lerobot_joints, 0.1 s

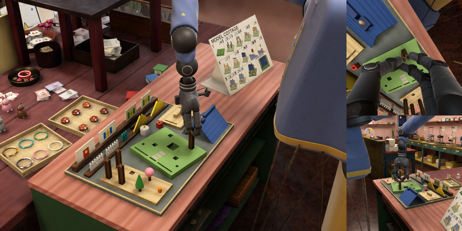R joints 106 13 -124 129 -54 -3 74, 480 13 119, -7 3 -100, -58 81 6, 2, tips 0 -16 175, 15 20 178, -15 -2 172. Torso joints 831. Camera 95 1303 1107, 27 -78 -57, -94 -33 0
{"j1.pos": 105.6, "j2.pos": 13.2, "j3.pos": -124.3, "j4.pos": 129.1, "j5.pos": -53.9, "j6.pos": -3.2, "j7.pos": 73.8, "grip.pos": 2, "thumb_x.pos": 0.0, "thumb_y.pos": -16.1, "thumb_z.pos": 175.5, "index_x.pos": 15.2, "index_y.pos": 19.9, "index_z.pos": 178.3, "middle_x.pos": -15.2, "middle_y.pos": -2.1, "middle_z.pos": 172.2, "t1.pos": 830.6}

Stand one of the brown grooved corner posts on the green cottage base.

{"j1.pos": 107.0, "j2.pos": 13.0, "j3.pos": -122.8, "j4.pos": 127.9, "j5.pos": -54.5, "j6.pos": -0.4, "j7.pos": 72.9, "grip.pos": 13, "thumb_x.pos": 0.0, "thumb_y.pos": -22.6, "thumb_z.pos": 176.0, "index_x.pos": 15.2, "index_y.pos": 25.5, "index_z.pos": 177.9, "middle_x.pos": -15.2, "middle_y.pos": 15.9, "middle_z.pos": 176.2, "t1.pos": 830.7}
